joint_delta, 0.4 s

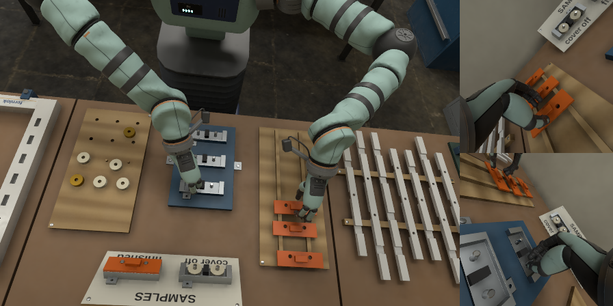R joints 124 33 -118 90 85 -39 86, 593 17 36, 0 1 -100, 92 39 1, 1, tips 13 34 104, 20 48 105, 6 47 104. L joints 84 72 -71 95 83 -68 72, 634 282 49, 0 -1 -100, -100 -3 0, 26, tips 12 -20 104, 20 -58 105, 5 -59 106. Torso joints 176. Camera 816 52 677, -44 8 -90, -5 99 11

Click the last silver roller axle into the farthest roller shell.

R499500501499506498496499t500503499i499499499m500498499 L500500500500500500500501t500500500i500500500m500500500
